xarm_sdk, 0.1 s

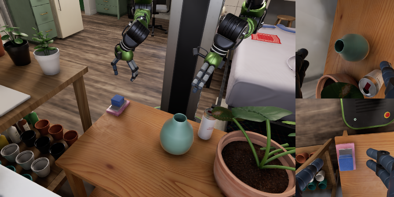R 239 -232 779, 0 -1 -100, 4 100 -1, 79, tips 0 -48 145, 12 47 147, -12 47 147. L 326 126 867, 66 -25 -71, -75 -9 -66, 126, tips 0 75 145, 12 -74 147, -12 -74 147. Camera 959 180 1265, -74 -29 -61, -39 92 4
right.set_servo_cartesian([239.2, -231.8, 778.5, -179.6, 0.0, 177.9])
right.set_gripper_position(530)
right.move_thumb(0.0, -48.3, 145.0)
right.move_index(11.5, 47.4, 146.6)
right.move_middle(-11.5, 47.5, 146.7)
left.set_servo_cartesian([326.4, 125.7, 866.8, -137.0, -14.5, -95.9])
left.set_gripper_position(850)
left.move_thumb(0.0, 75.2, 145.4)
left.move_index(11.5, -74.1, 146.5)
left.move_middle(-11.5, -74.1, 146.5)

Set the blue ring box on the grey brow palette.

finish()
